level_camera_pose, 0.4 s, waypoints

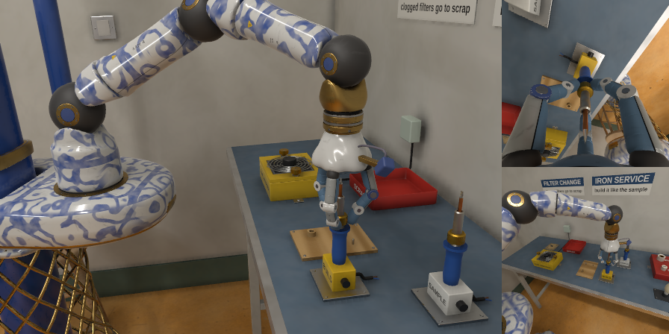R 129 344 661, -1 100 0, -100 -1 -1, 19, tips 0 -18 146, 16 8 146, -14 9 146. Base. Camera 474, -2 35 94, 100 5 0
R532586415499600500400499499019t500500500i500500500m500500500 B500500500

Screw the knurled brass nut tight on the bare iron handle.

R532586415499600500403499477022t500498500i501501499m499501499
